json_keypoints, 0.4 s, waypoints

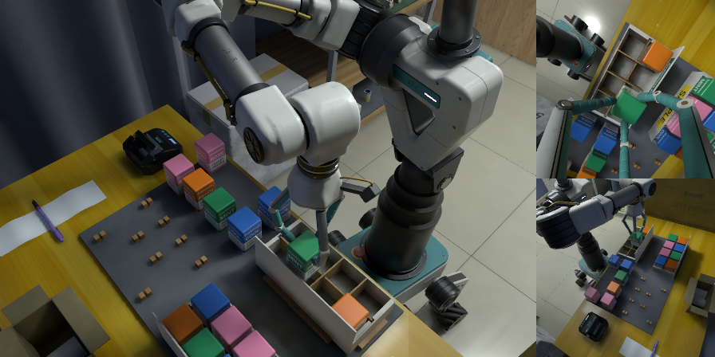R 415 88 150, -1 0 -100, 99 17 -1, 46, tips 0 -25 198, 29 14 199, -28 14 199. Base. Camera 708 423 822, -35 -56 -75, -84 54 -1
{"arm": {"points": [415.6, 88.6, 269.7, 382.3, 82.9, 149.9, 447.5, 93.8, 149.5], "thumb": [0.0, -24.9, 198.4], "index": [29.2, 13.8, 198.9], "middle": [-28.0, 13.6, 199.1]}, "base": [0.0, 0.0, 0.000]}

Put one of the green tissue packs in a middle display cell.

{"arm": {"points": [420.0, 88.2, 259.2, 394.2, 84.0, 139.4, 444.6, 92.2, 139.1], "thumb": [0.0, -23.2, 198.4], "index": [21.5, 11.0, 197.1], "middle": [-21.0, 10.1, 197.6]}, "base": [0.1, 0.1, 0.000]}
